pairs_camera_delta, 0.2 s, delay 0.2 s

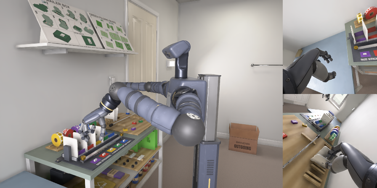R -247 119 1632, -6 100 0, -35 -2 -94, 15, tips 15 32 124, 24 62 125, 7 62 125, -10 41 66, -22 39 59. L -194 179 773, 0 99 16, 100 0 2, 38, tips 15 -20 124, 24 -73 125, 6 -73 125, -10 -40 66, -22 -39 59. Base. Camera 492, 0 -99 -16

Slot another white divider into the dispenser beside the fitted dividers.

R: position x=+0 y=+0 z=+0 grip=-2 thumb thumb_x=+0 thumb_y=+2 thumb_z=+0 index index_x=+0 index_y=-3 index_z=+0 middle middle_x=+0 middle_y=-3 middle_z=+0 ring ring_x=+0 ring_y=+0 ring_z=+0 little little_x=+0 little_y=+0 little_z=+0 | L: position x=+0 y=+0 z=+0 grip=+1 thumb thumb_x=+0 thumb_y=+1 thumb_z=+0 index index_x=+0 index_y=+0 index_z=+0 middle middle_x=+0 middle_y=+0 middle_z=+0 ring ring_x=+0 ring_y=+0 ring_z=+0 little little_x=+1 little_y=+0 little_z=-1 | base forward=+0 left=+0 turn_left=+0.0
